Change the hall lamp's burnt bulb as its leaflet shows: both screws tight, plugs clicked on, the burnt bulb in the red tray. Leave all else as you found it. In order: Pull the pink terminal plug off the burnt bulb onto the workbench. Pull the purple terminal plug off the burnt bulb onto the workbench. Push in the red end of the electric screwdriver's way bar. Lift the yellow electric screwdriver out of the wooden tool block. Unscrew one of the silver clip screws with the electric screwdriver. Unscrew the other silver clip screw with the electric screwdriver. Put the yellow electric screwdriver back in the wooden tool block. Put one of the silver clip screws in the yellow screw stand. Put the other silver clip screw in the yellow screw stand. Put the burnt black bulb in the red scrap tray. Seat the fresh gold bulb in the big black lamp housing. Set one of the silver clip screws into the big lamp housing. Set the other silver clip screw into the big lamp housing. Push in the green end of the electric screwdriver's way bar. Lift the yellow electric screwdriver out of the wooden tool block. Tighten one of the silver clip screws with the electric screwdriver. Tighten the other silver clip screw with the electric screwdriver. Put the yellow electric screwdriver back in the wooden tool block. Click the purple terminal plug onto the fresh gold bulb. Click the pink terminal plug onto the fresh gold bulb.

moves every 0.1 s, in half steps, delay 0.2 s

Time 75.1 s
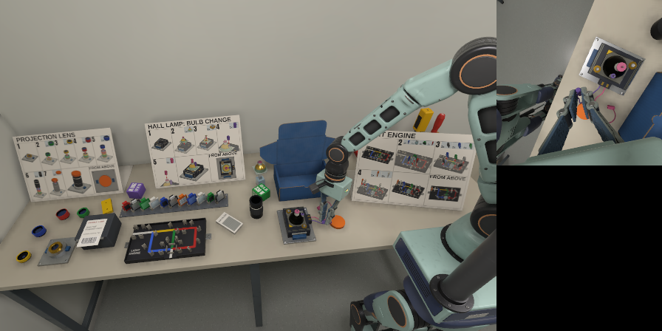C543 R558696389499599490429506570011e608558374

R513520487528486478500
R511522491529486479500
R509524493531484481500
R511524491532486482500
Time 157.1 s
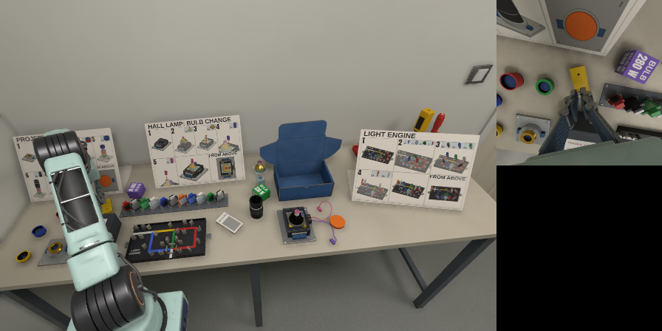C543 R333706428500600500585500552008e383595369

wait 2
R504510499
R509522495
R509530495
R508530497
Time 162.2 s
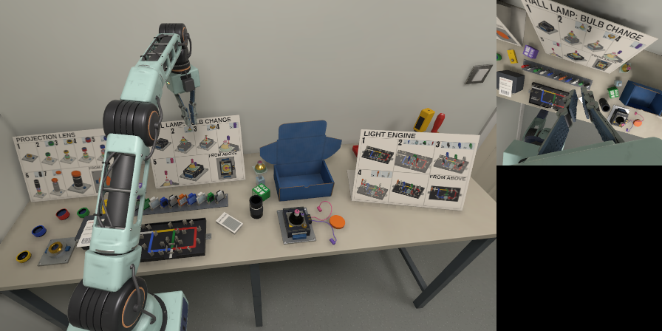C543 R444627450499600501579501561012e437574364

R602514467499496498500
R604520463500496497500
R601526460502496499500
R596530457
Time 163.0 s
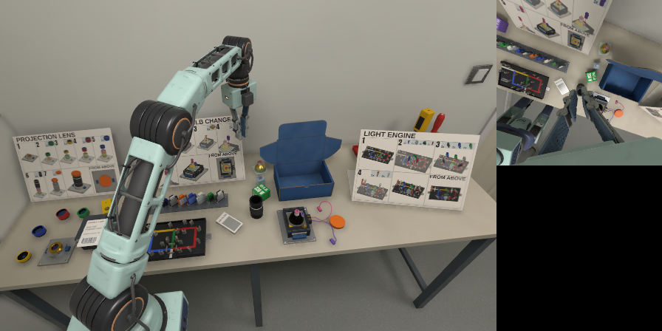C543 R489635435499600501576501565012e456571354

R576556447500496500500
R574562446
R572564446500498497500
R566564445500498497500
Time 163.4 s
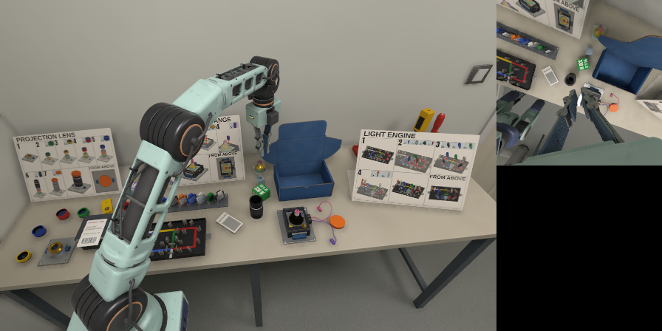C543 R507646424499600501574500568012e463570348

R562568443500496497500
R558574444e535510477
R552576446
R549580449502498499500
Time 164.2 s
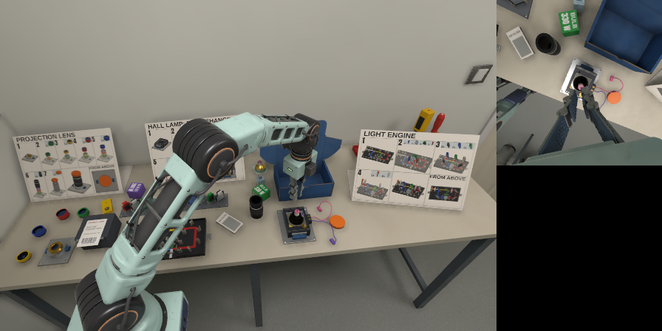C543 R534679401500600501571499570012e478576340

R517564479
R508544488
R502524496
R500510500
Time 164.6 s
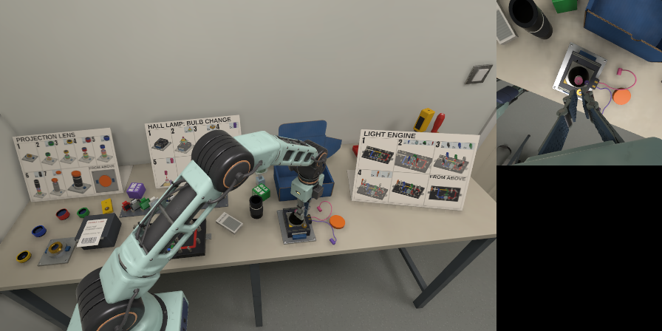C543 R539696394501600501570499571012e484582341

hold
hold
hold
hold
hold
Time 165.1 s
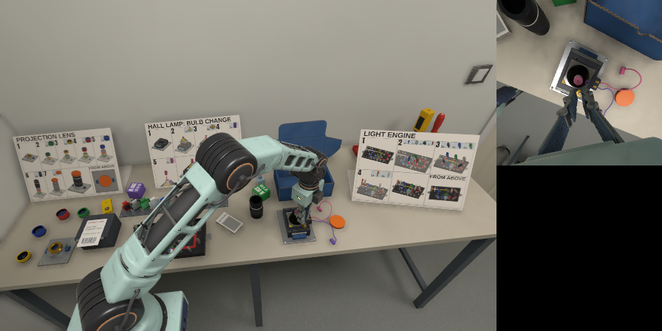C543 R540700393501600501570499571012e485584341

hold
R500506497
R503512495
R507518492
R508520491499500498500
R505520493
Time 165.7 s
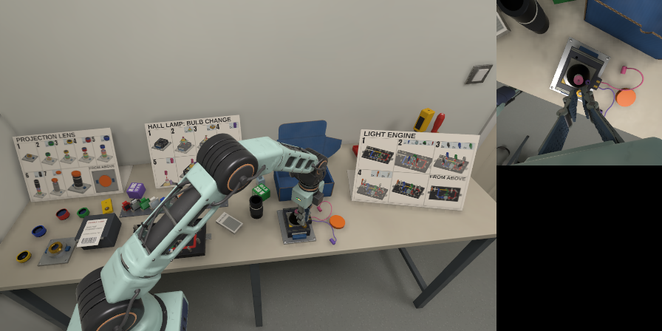C543 R540701393501600501570499571012e486584341

R502516496
R502510499
R500508500
hold
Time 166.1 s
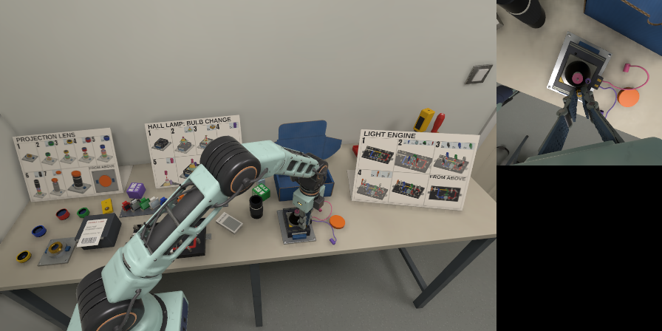C543 R541705391502600500570499571012e487586341

hold
hold
R500502500500500500494
R500502500500500500494
R500500500500500500495
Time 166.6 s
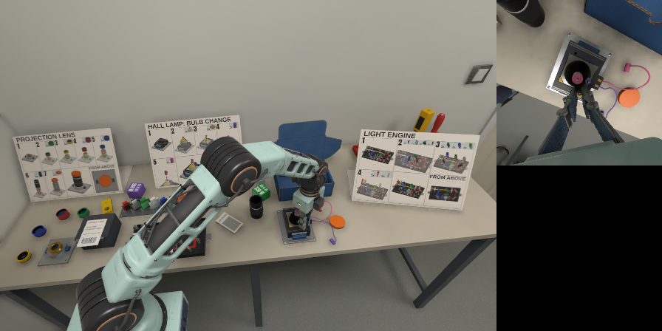C543 R541706391502600500570499571012e487587342

hold
hold
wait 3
R500500500500498500500
R500498500500494500500
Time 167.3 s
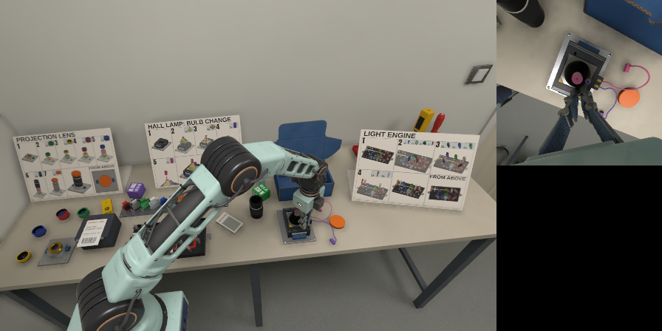C543 R541706392502600500570498571008e487586342

R500492500500492500500
R499486498500490500500
R494474499500490500500
R487458500500492500500
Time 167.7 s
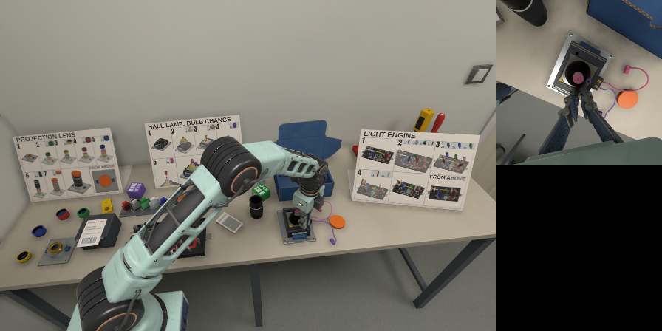C543 R541705392502600500567499574008e487586341

R474440503498494501500
R461424506
R448416508
R439412510500502500500
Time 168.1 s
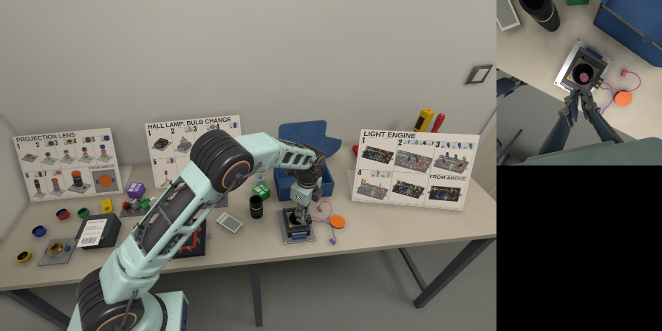C543 R537694392502600500563499578008e484580339

R434414514
R431416516498504501500
R429422520
R426420523498504501500
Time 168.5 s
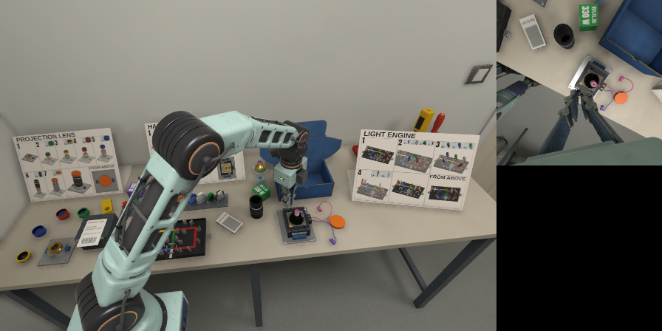C543 R524675394502600501564498577008e472567335

R422422524
R423426525498502501500
R420428525500504503500
R419430526500504503500
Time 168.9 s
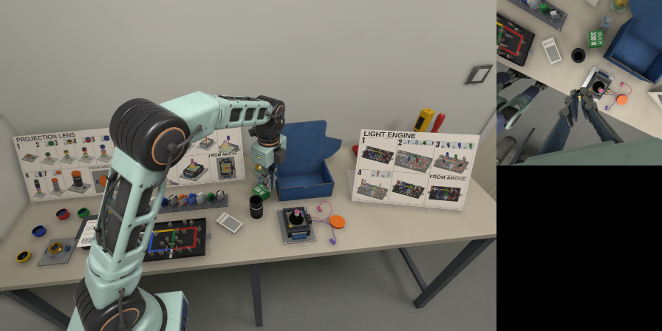C543 R507658399502600500566498575008e459559332

R416434526498504501500
R414440527498504501500
R412444527498504501500
R410446525500504503500
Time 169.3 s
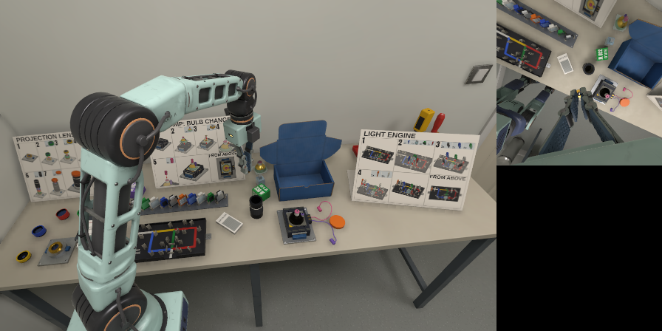C543 R488642404502600500568499573008e449554329

R406452526501504502500
R403460529500504500500
R403468529498504501500
R397474531498504501500
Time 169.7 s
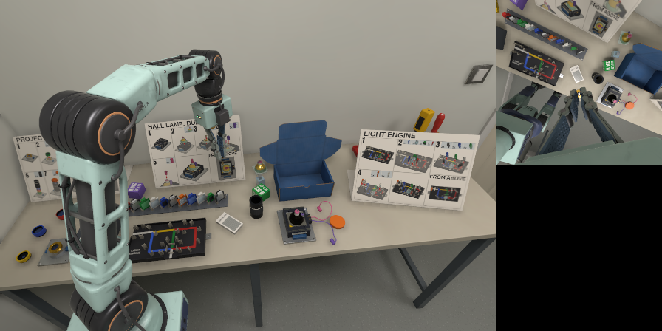C543 R468631410502600501571498571008e441551327

R394484531498506501500
R396494529501506502500
R394506528501504502500
R394512528500504503500
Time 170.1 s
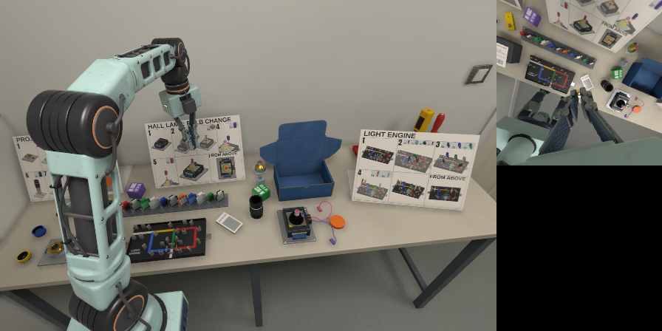C543 R445626416502600500573499568008e436551329

R397520528500504503500
R402530527500504500500
R399536524500504500500
R401540523501504502500
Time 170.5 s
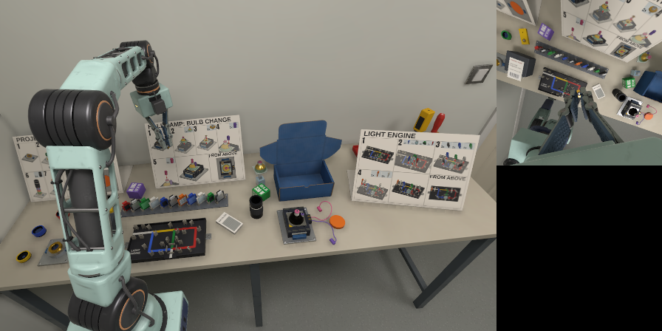C543 R422630422501600500575499566008e431552334

R405546522501504502500e483520539
R405552519
R408554519501502502500
R407556518501504502500
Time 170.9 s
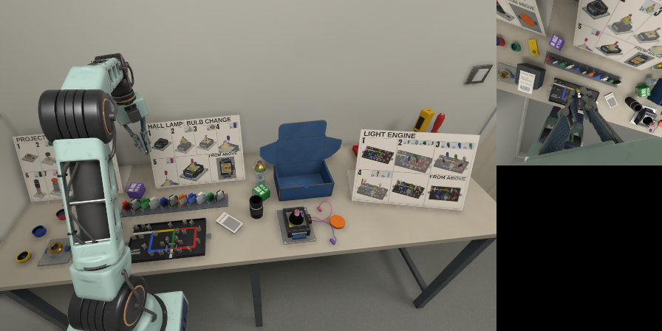C543 R400639427501600500577499563008e426556343

R410560515
R412562514501502502500
R415562512501504502500
R413568510
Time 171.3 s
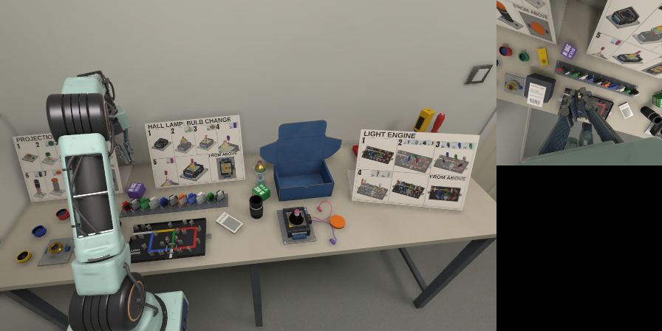C543 R380652430501600500579499562008e419563353

R413570510501502502500
R415570509498502501500
R419570508500502500500
R421574509501502502500
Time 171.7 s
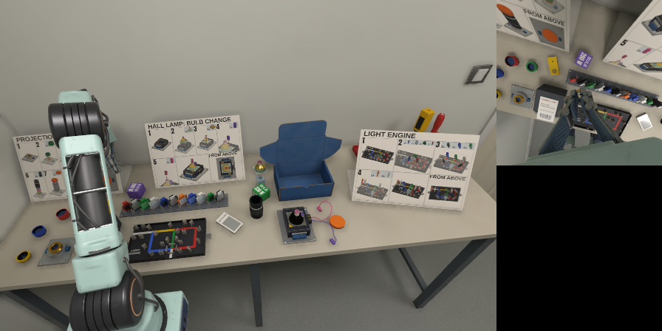C543 R361667432501600500580500560008e409572361

R423576510
R426580510501502502500
R432580514
R436582513501502502500
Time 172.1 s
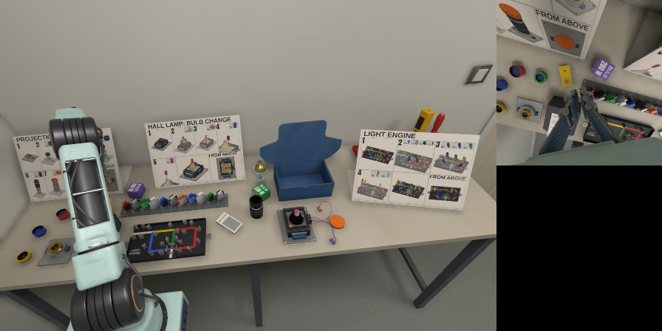C543 R343684434501600499581500559008e397585369

R450574511
R463560509
R479540506
R490526503
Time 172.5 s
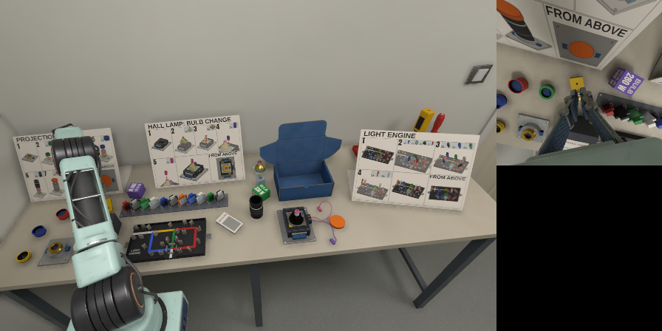C543 R331701436501600499581500558008e386602373

hold
R501502502
hold
R500500500
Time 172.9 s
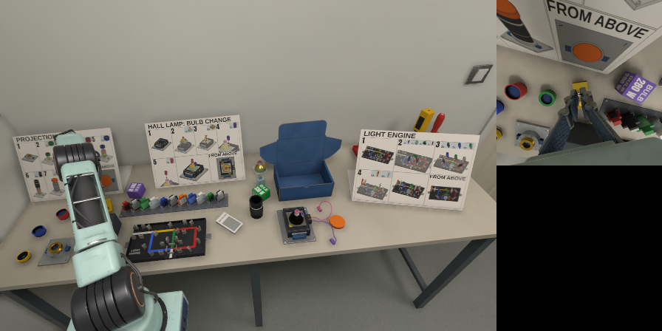C543 R328705437500600500581500558008e383607374

hold
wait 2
R503510498
R505522496
R505530496
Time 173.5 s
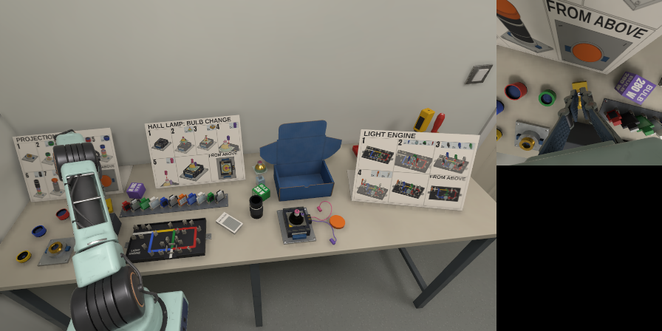C543 R329705437500600500581500558008e384607374

R503530498
R502526499
R500520497
R499512498
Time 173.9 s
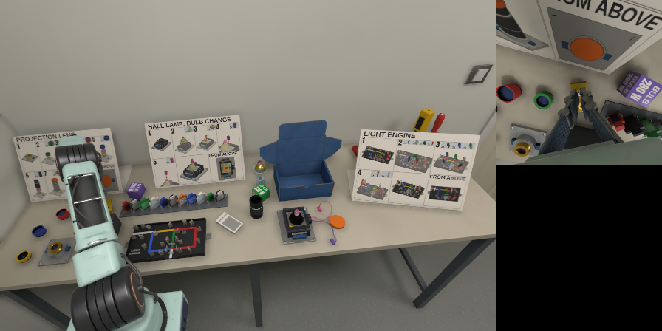C543 R329711436500600500581500558008e384609375

R500508500
R500504500501502502500
R500502500
R500502500500500500500
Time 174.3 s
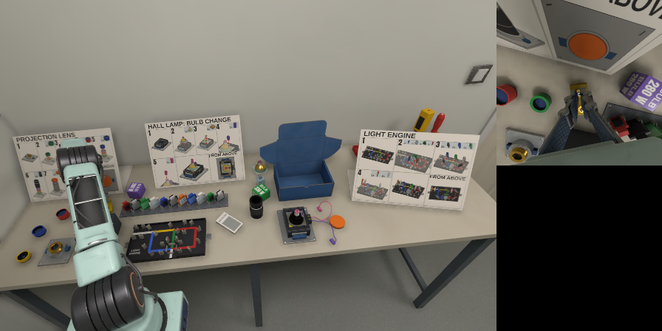C543 R329714436500600500581500558008e383610375

hold
R500502500500500500504
hold
hold
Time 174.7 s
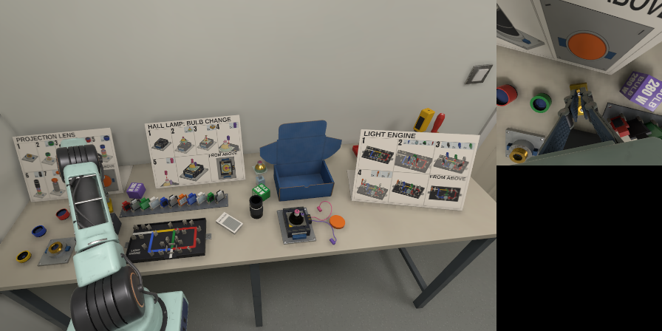C543 R329714436499600501582500558008e384610375

hold
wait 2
R500496500
R500486500
R504468492501498502500
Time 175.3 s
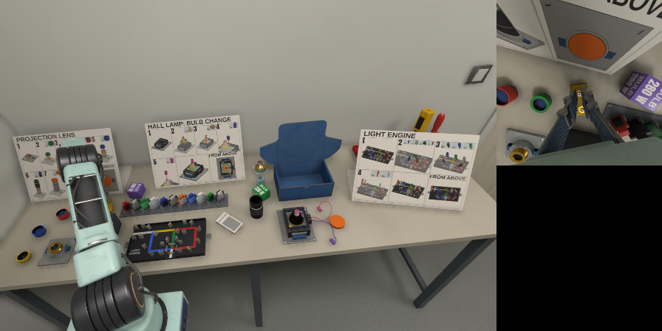C543 R329714436499600501582500558012e384609375

R508450481502496503500e525442490
R514432466504494505500e538416480
R519424454508492507500
R525422442509490508500
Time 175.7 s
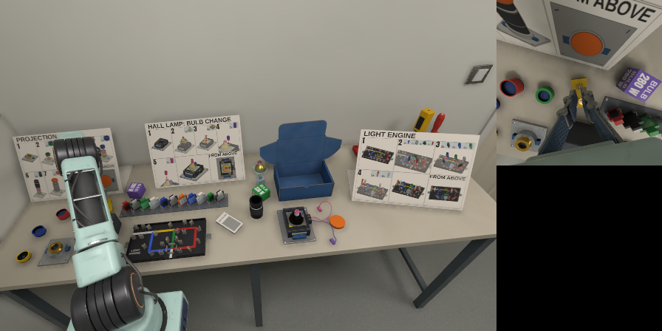C543 R331706433498600502580501559012e386602374

R530428432510488510521
R534440424510488510500
R538452416509488508524
R540464409509488508500
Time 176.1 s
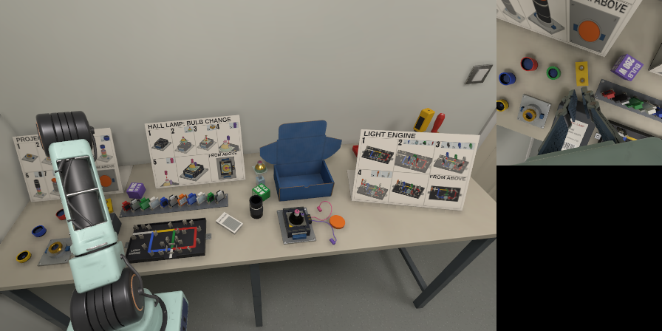C543 R337690420490599510575501566019e398578364

R542476405509490508500
R544484401509488508500
R545488403511488507500
R540492415509490505500
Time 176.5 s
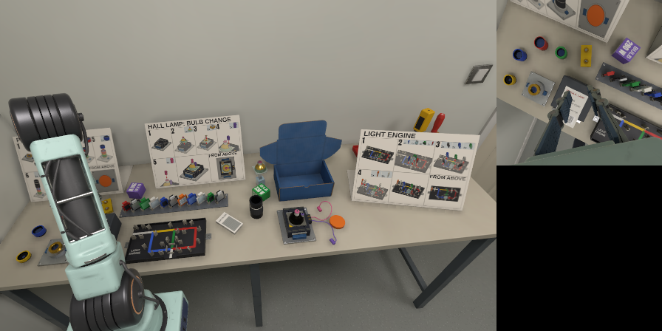C543 R346682401481597517570501572038e408560347

R532496428507492505500
R523498451502494503500
R515500470501496502500
R506502485
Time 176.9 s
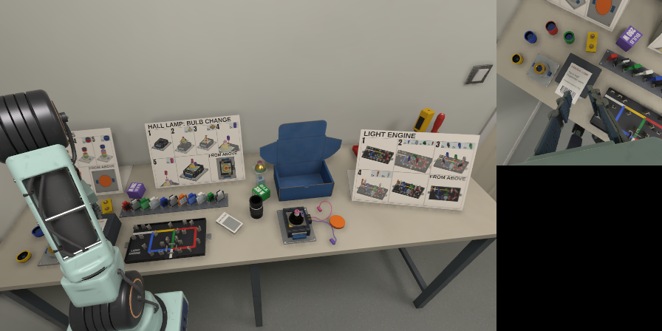C543 R354680383475594523564499577038e415550329

hold
R498500501
hold
hold
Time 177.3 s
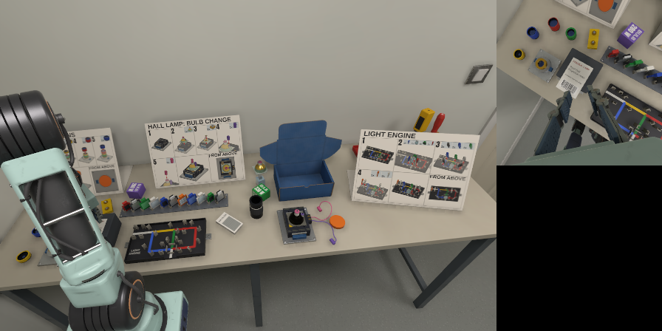C543 R355680380474594523563499577038e417549325

B500499500
B500497500
B500495500
B500494500
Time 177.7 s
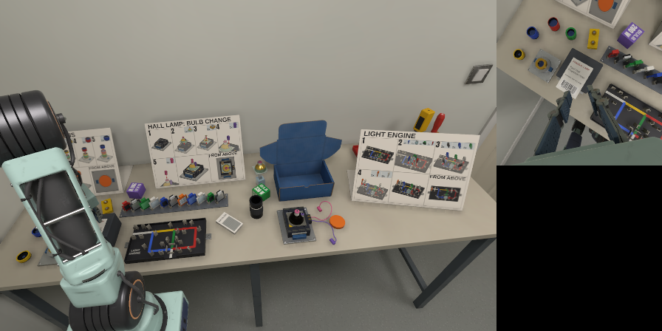C543 R356680381474594523563499577038e417549325

B500492500
B500490500
B500487500
B500486500
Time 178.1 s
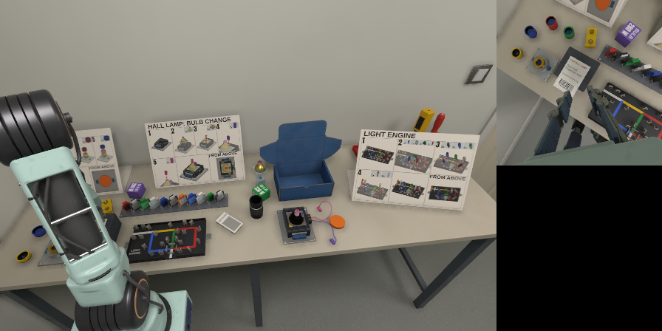C543 R359680381474594522563499577038e420549326

B500484500
B500482500
B500480500
B500479500
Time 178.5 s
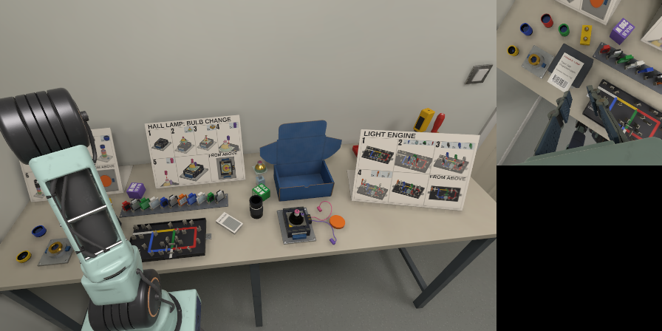C543 R365680382474594522563499577038e426549326

B500478500
B500476500
B500474500
B500472500
